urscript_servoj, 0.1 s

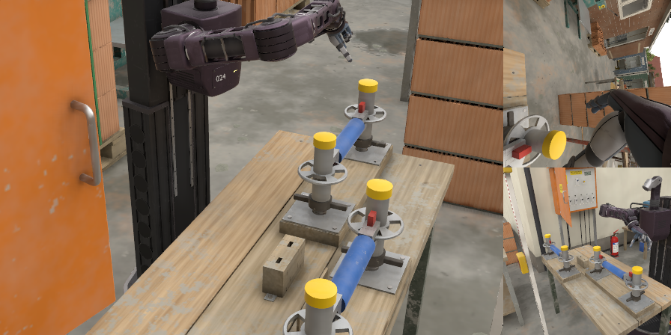R joints 105 -1 -87 100 101 -42 -40, 338 262 1074, 39 37 -84, -68 73 1, 81, tips 12 -11 103, 20 89 104, 6 90 106, -9 34 55, -18 33 50. Torso joints 630. Base. Camera 1259 -1416 1744, -52 70 -48, 80 60 1
servoj([1.8334, -0.0204, -1.5146, 1.7456, 1.7559, -0.7406, -0.7000])
rq_move(0)
set_thumb([0.012, -0.011, 0.103])
set_index([0.020, 0.089, 0.104])
set_middle([0.006, 0.090, 0.106])
set_ring([-0.009, 0.034, 0.055])
set_little([-0.018, 0.033, 0.050])
set_torso([0.630])
set_base([0.000, 0.000, 0.0000])

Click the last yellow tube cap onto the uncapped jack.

servoj([1.8320, -0.0227, -1.5140, 1.7416, 1.7592, -0.7428, -0.7031])
set_thumb([0.013, -0.011, 0.103])
set_index([0.020, 0.090, 0.104])
set_middle([0.006, 0.090, 0.105])
set_little([-0.018, 0.033, 0.049])
set_base([0.000, 0.000, -0.0001])
